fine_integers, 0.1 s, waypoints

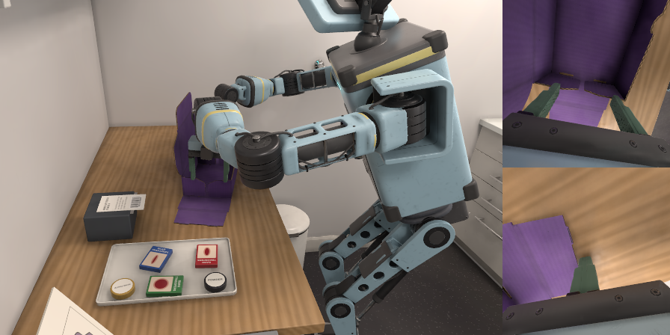R 532 -286 812, 0 -1 -100, 2 -100 1, 0. L 524 101 878, 0 -1 -100, -100 -1 0, 87. Base. Camera 334 1067 1409, 6 -89 -45, -100 -9 4
53174,-28636,81208,31353,389,-32,0,52440,10118,87797,22273,-22074,187,8716,0,0,0

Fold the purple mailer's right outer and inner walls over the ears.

53264,-27437,80807,31404,221,-184,0,52397,10240,86334,22285,-22085,55,8771,-2,-2,-3
